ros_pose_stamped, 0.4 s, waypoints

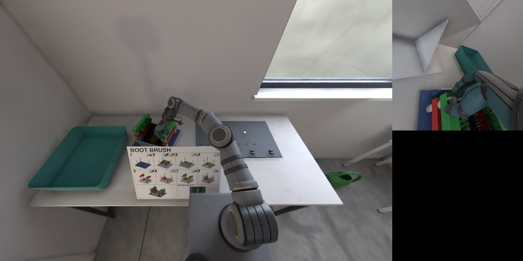R 489 352 141, 1 0 -100, -46 89 0, 27, tips 13 16 104, 20 56 105, 5 54 105. Base. Head 0 50. Camera 17 160 749, 64 0 -77, 0 -100 0
pose: {position: {x: 0.4886, y: 0.3516, z: 0.1411}, orientation: {x: -0.238, y: 0.971, z: -0.001, w: 0.004}}
gripper: {position: 0.0267}
thumb: {thumb_x: 0.0131, thumb_y: 0.0155, thumb_z: 0.1044}
index: {index_x: 0.0196, index_y: 0.0558, index_z: 0.1048}
middle: {middle_x: 0.0055, middle_y: 0.0539, middle_z: 0.1046}
base: {forward: 0.0000, left: 0.0000, turn_left: 0.000}
head: {pan: 0.000, tilt: 0.871}

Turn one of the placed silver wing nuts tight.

pose: {position: {x: 0.4903, y: 0.3516, z: 0.1413}, orientation: {x: -0.166, y: 0.986, z: -0.002, w: 0.003}}
gripper: {position: 0.0192}
thumb: {thumb_x: 0.0124, thumb_y: 0.0227, thumb_z: 0.1049}
index: {index_x: 0.0200, index_y: 0.0542, index_z: 0.1050}
middle: {middle_x: 0.0055, middle_y: 0.0549, middle_z: 0.1055}
base: {forward: 0.0001, left: 0.0000, turn_left: 0.000}
